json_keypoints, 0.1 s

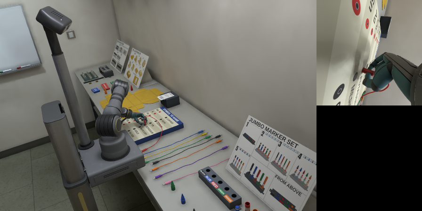R 350 359 52, 38 -66 -64, 87 49 1, 2, tips 13 29 89, 15 48 92, 5 38 52. Base. Camera -114 -1189 981, 31 84 -45, 90 -41 -14
{"arm": {"points": [303.8, 439.2, 128.9, 340.5, 354.0, 52.0, 359.4, 364.8, 52.2], "thumb": [13.1, 28.8, 88.9], "index": [15.2, 48.4, 92.2], "middle": [5.3, 38.0, 52.1]}, "base": [0.0, 0.0, 0.000]}

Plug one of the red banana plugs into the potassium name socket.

{"arm": {"points": [302.3, 439.3, 128.3, 339.5, 354.1, 51.7, 357.2, 364.3, 51.7], "thumb": [14.1, 32.8, 87.9], "index": [16.2, 43.4, 90.2], "middle": [5.3, 38.0, 52.0]}}
